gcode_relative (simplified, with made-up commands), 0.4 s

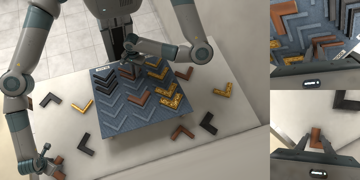R 699 -543 20, -1 0 -100, 71 70 -1, 57. L 329 20 76, 21 0 -98, -69 -71 -15, 18. Base. Camera 818 -104 1086, -36 9 -93, 28 96 -2

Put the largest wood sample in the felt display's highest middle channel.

T1 G91 G1 X-0.2 Y0.4 Z0.0 A0.3 B-0.2 C0.0 S28.0
T2 G91 G1 X-0.6 Y0.0 Z0.4 A-0.1 B-0.1 C0.0 S32.8
